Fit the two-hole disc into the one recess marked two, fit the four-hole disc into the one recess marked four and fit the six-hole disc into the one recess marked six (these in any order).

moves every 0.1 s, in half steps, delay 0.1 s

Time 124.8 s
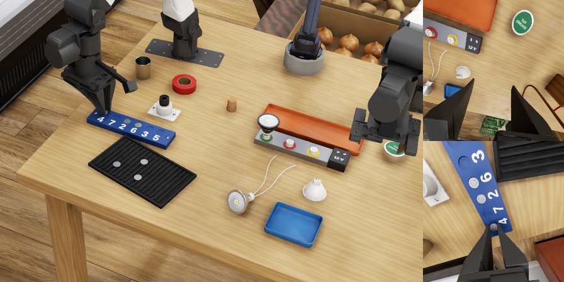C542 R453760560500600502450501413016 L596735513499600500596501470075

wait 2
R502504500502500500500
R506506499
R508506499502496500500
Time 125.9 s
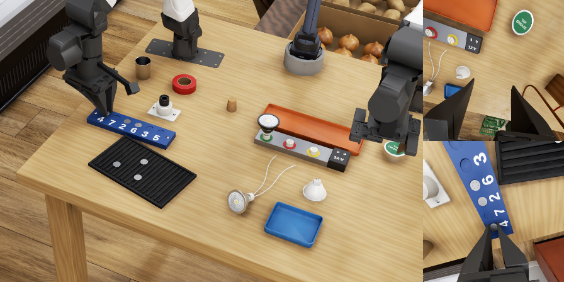C542 R454760559500600503451502413016 L596735513499600500596501470075

hold
hold
R504502499500498498510
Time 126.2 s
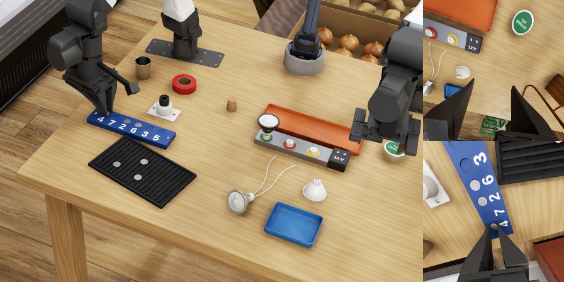C542 R454760559500600503451502413016 L596735513499600500596501470075

hold
hold
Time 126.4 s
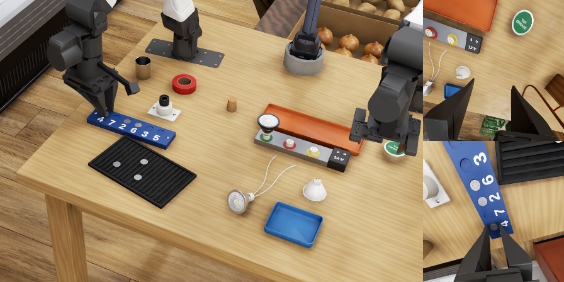C542 R454760559500600503451502413026 L596735513499600500596501470075

hold
R502496500
R502484502
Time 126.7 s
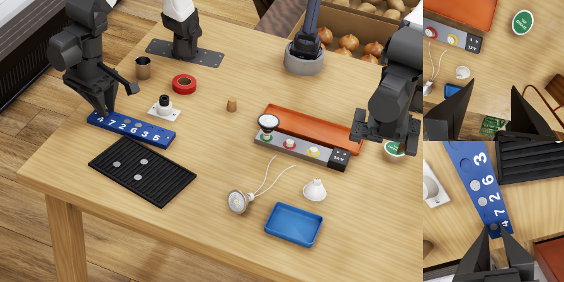C542 R454760559500600503451502413026 L596735513499600500596501470075

R500466502498498500500
R497446505
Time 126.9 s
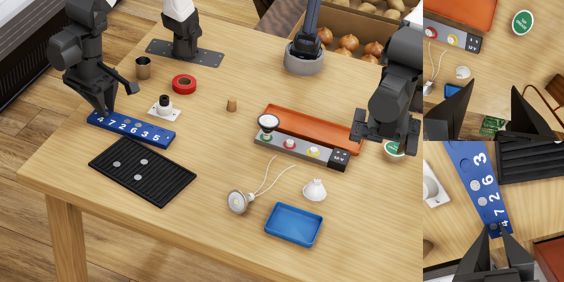C542 R454760559500600503451502413026 L596735513499600500596501470075

R495432507500500500500
R492424512
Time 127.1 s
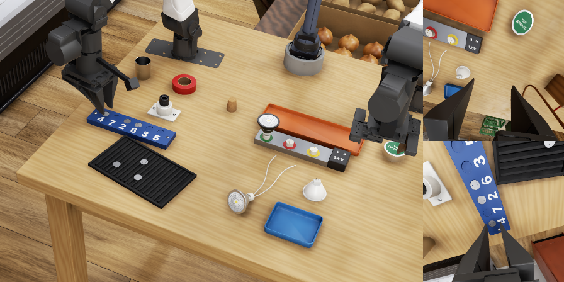C542 R453757559499600502451501413026 L596735513499600500596501470075

R493426518
R496432523505498495500
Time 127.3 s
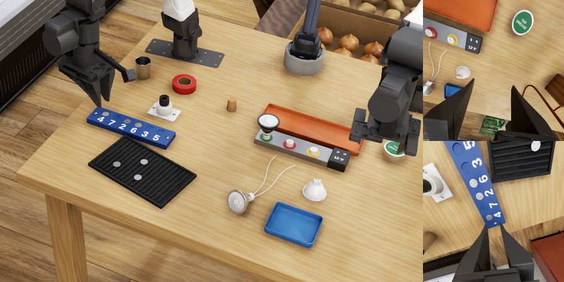C542 R451750558497600500450499413026 L596735513499600500596501470075

R501446524
R504460522
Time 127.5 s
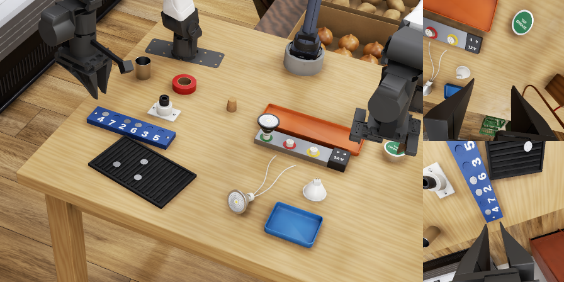C542 R450745559497600500450499413026 L596735513499600500596501470075

R506474519
hold
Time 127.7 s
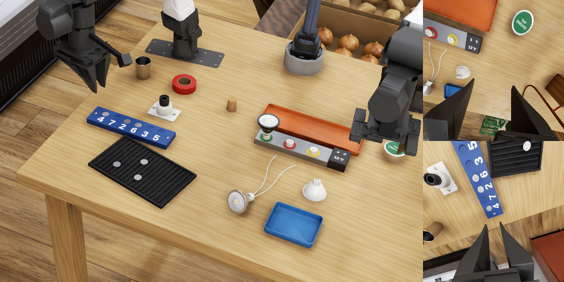C542 R450742560498600501450500413026 L596735513499600500596501470075

hold
hold
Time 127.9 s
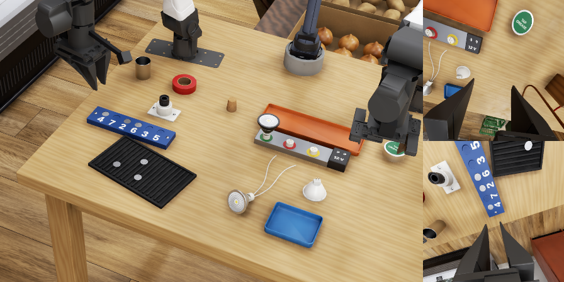C542 R450741561499600502450501413026 L596735513499600500596501470075

hold
R502496502
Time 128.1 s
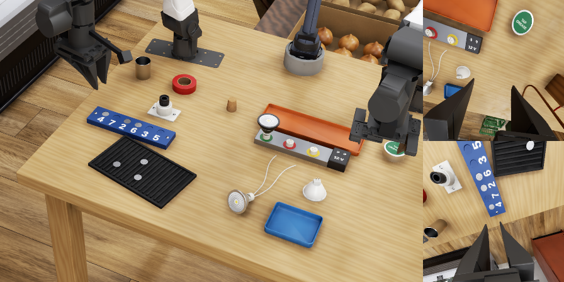C542 R450741561499600502450502413026 L596735513499600500596501470075

hold
hold
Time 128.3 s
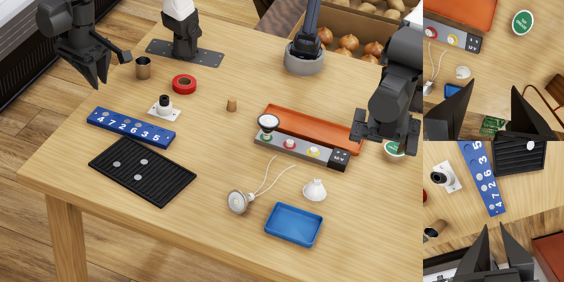C542 R450741561499600503451502413026 L596735513499600500596501470075

hold
hold
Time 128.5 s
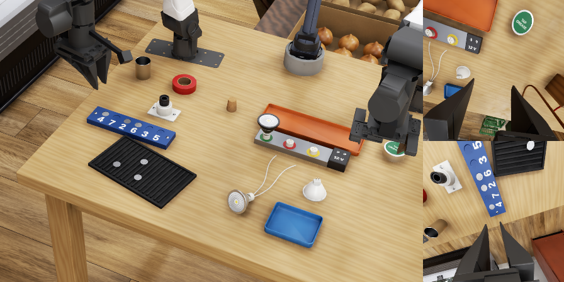C542 R450741561499600503451502413026 L596735513499600500596501470075

hold
hold
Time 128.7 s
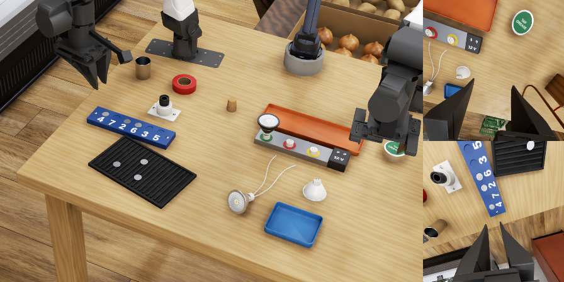C542 R450741561499600503451502413026 L596735513499600500596501470075

done
